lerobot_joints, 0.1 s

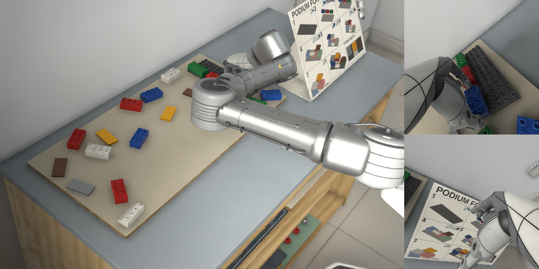R joints 83 60 -40 101 -109 100 -128, 610 -177 299, 0 0 -100, 100 0 0, 104, tips 9 -10 133, 25 112 135, 7 113 135, -11 113 131. L joints 74 47 -77 109 45 -87 98, 694 125 46, 0 0 -100, -96 -29 0, 39, tips 12 -12 134, 16 -86 135, 7 -48 68, -11 -47 60. Torso joints 573. Base. Camera -295 985 979, 60 -45 -66, -54 -84 9
{"right_j1.pos": 83.4, "right_j2.pos": 60.2, "right_j3.pos": -40.2, "right_j4.pos": 100.8, "right_j5.pos": -108.6, "right_j6.pos": 99.9, "right_j7.pos": -128.2, "right_grip.pos": 100, "right_thumb_x.pos": 8.8, "right_thumb_y.pos": -10.0, "right_thumb_z.pos": 133.1, "right_index_x.pos": 24.9, "right_index_y.pos": 112.2, "right_index_z.pos": 134.9, "right_middle_x.pos": 6.5, "right_middle_y.pos": 112.7, "right_middle_z.pos": 135.3, "right_ring_x.pos": -11.4, "right_ring_y.pos": 113.1, "right_ring_z.pos": 131.3, "left_j1.pos": 74.2, "left_j2.pos": 46.5, "left_j3.pos": -76.8, "left_j4.pos": 109.2, "left_j5.pos": 45.3, "left_j6.pos": -86.8, "left_j7.pos": 97.9, "left_grip.pos": 38, "left_thumb_x.pos": 12.3, "left_thumb_y.pos": -11.9, "left_thumb_z.pos": 133.7, "left_index_x.pos": 16.0, "left_index_y.pos": -86.2, "left_index_z.pos": 135.1, "left_middle_x.pos": 6.6, "left_middle_y.pos": -48.3, "left_middle_z.pos": 67.6, "left_ring_x.pos": -10.9, "left_ring_y.pos": -47.0, "left_ring_z.pos": 60.3, "t1.pos": 573.4, "forward.pos": 0.0, "left.pos": 0.0, "turn_left.pos": 0.0}

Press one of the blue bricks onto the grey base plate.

{"right_j1.pos": 83.4, "right_j2.pos": 60.2, "right_j3.pos": -40.2, "right_j4.pos": 100.7, "right_j5.pos": -108.7, "right_j6.pos": 99.9, "right_j7.pos": -128.2, "right_grip.pos": 100, "right_thumb_x.pos": 8.8, "right_thumb_y.pos": -9.9, "right_thumb_z.pos": 133.1, "right_index_x.pos": 24.9, "right_index_y.pos": 112.2, "right_index_z.pos": 134.9, "right_middle_x.pos": 6.5, "right_middle_y.pos": 112.7, "right_middle_z.pos": 135.4, "right_ring_x.pos": -11.4, "right_ring_y.pos": 113.0, "right_ring_z.pos": 131.4, "left_j1.pos": 74.0, "left_j2.pos": 46.4, "left_j3.pos": -77.0, "left_j4.pos": 109.0, "left_j5.pos": 45.1, "left_j6.pos": -86.7, "left_j7.pos": 97.9, "left_grip.pos": 23, "left_thumb_x.pos": 13.3, "left_thumb_y.pos": -30.4, "left_thumb_z.pos": 131.7, "left_index_x.pos": 17.6, "left_index_y.pos": -69.2, "left_index_z.pos": 133.2, "left_middle_x.pos": 6.6, "left_middle_y.pos": -48.3, "left_middle_z.pos": 68.0, "left_ring_x.pos": -10.9, "left_ring_y.pos": -46.4, "left_ring_z.pos": 60.4, "t1.pos": 573.2, "forward.pos": 0.0, "left.pos": 0.0, "turn_left.pos": 0.0}
